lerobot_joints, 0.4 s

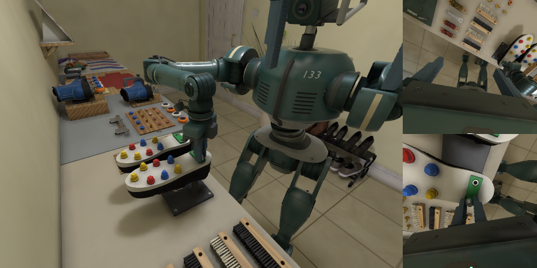R joints 93 38 -86 116 -85 93 156, 384 -111 171, 0 1 -100, -97 -23 0, 16. L joints 148 14 -131 59 -34 105 -148, 470 152 481, 0 0 -100, 0 -100 0, 110. Torso joints 369. Base. Camera 728 203 527, -63 -58 -52, -68 74 1
{"right_j1.pos": 92.7, "right_j2.pos": 37.7, "right_j3.pos": -86.2, "right_j4.pos": 116.3, "right_j5.pos": -85.4, "right_j6.pos": 93.5, "right_j7.pos": 155.5, "right_grip.pos": 14, "left_j1.pos": 148.2, "left_j2.pos": 14.4, "left_j3.pos": -130.8, "left_j4.pos": 59.4, "left_j5.pos": -33.8, "left_j6.pos": 105.1, "left_j7.pos": -148.5, "left_grip.pos": 100, "t1.pos": 368.8, "forward.pos": 0.0, "left.pos": 0.0, "turn_left.pos": 0.0}

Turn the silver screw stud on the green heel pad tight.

{"right_j1.pos": 92.7, "right_j2.pos": 37.7, "right_j3.pos": -86.2, "right_j4.pos": 116.3, "right_j5.pos": -85.5, "right_j6.pos": 93.5, "right_j7.pos": 155.6, "right_grip.pos": 28, "left_j1.pos": 148.2, "left_j2.pos": 14.4, "left_j3.pos": -130.8, "left_j4.pos": 59.4, "left_j5.pos": -33.8, "left_j6.pos": 105.1, "left_j7.pos": -148.5, "left_grip.pos": 100, "t1.pos": 368.8, "forward.pos": 0.0, "left.pos": 0.0, "turn_left.pos": 0.0}
